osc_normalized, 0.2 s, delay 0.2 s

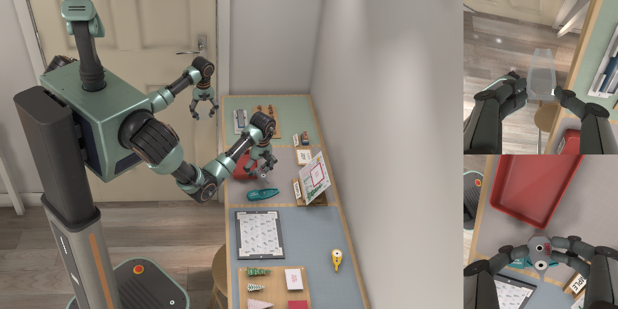R 538 -227 835, 0 0 -100, 97 -25 0, 29, tips 0 -25 129, 12 22 131, -12 21 131. L 608 162 863, 0 1 -100, 81 -59 -1, 39, tips 0 29 145, 12 -28 146, -12 -28 146. Base. Camera -502 -1095 2111, 54 53 -66, 71 -71 1

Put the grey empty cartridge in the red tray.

[0.052, 0.094, 0.003, 0.004, -0.009, -0.579, 0.77, 0.000, 0.000, 0.000, 0.000, 0.000, 0.000, 0.000, 0.000, 0.000, 0.000, 0.000, 0.000, 0.000, 0.000, 0.000, 0.61, 0.000, 0.000, 0.000, 0.000, 0.000, 0.000, 0.000, 0.000, 0.000, 0.000, 0.000, 0.000]
